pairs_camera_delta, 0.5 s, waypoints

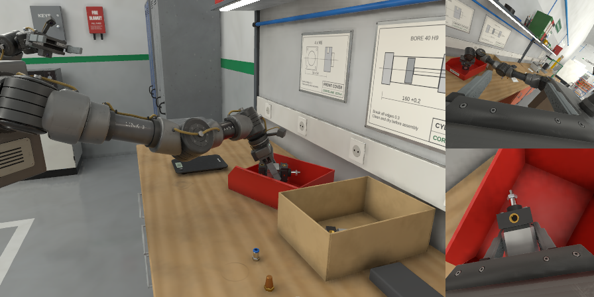R 190 89 1159, 48 85 21, -13 31 -94, 54. L -518 -332 1059, 80 23 -55, -56 -4 -83, 110. Camera 506, -2 -95 -31

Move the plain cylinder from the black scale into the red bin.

R: position x=-1 y=+34 z=+11 rotation rx=+0.0 ry=+0.0 rz=-0.1 grip=-10 | L: position x=-2 y=+0 z=-1 rotation rx=+0.0 ry=+0.0 rz=-0.1
